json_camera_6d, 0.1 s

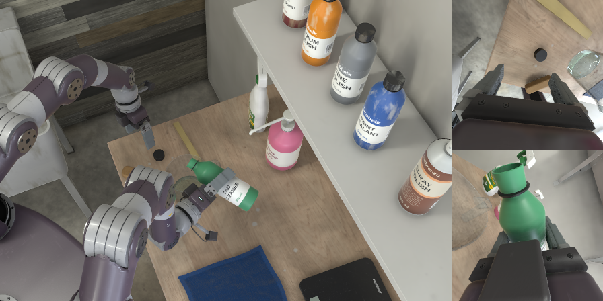R -4 73 1428, 67 -60 44, 27 -35 -90, 64. L -257 -44 1621, 12 68 72, 67 48 -57, 94. Camera 1476, 0 -49 -87
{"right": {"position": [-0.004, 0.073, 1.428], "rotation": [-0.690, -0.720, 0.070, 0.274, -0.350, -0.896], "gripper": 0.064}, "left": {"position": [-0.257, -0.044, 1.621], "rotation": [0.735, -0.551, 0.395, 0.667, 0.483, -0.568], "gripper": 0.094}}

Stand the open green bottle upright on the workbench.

{"right": {"position": [-0.004, 0.072, 1.427], "rotation": [-0.691, -0.719, 0.072, 0.272, -0.352, -0.896], "gripper": 0.055}, "left": {"position": [-0.257, -0.044, 1.621], "rotation": [0.735, -0.551, 0.394, 0.667, 0.483, -0.568], "gripper": 0.094}}
